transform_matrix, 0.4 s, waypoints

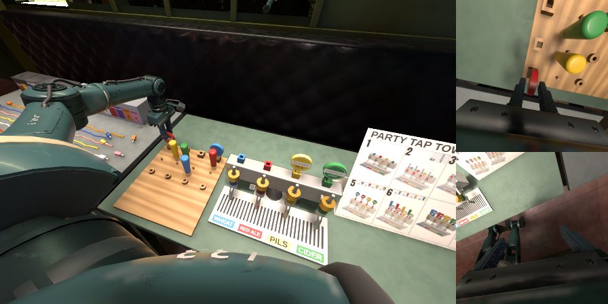R 309 -368 384, 0 0 -100, 0 -100 0, 110. L 473 571 96, 0 0 -100, -98 -21 0, 26. Base. Head 32 45. Camera 99 42 584, 60 37 -71, 52 -85 0
right matrix: 1.000 0.000 0.000 0.309 0.000 -1.000 0.000 -0.368 0.000 0.000 -1.000 0.384; gripper: 0.110
left matrix: 0.215 -0.977 -0.003 0.473 -0.977 -0.215 0.001 0.571 -0.001 0.002 -1.000 0.096; gripper: 0.026
base: 0.000 0.000 0.000
head: 0.551 0.786

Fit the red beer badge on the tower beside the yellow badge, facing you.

right matrix: 1.000 0.001 0.000 0.309 0.001 -1.000 0.000 -0.368 0.000 0.000 -1.000 0.384
left matrix: 0.215 -0.977 -0.001 0.473 -0.977 -0.215 0.001 0.571 -0.001 0.001 -1.000 0.081
head: 0.550 0.786
